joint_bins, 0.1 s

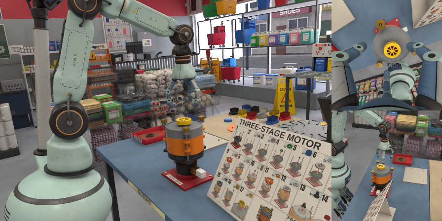R joints 11 2 106 2 64 133, 398 -75 1110, 1 0 -100, -82 -58 -1, 98, tips 0 -58 147, 49 28 147, -49 29 147. Torso joints 273. Base. Camera -186 -898 1327, 50 83 -24, 85 -53 -8

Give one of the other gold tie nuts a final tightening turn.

128 126 131 128 127 128 180 128 128 128 128 128 128 128 128 128 128 128 128 128
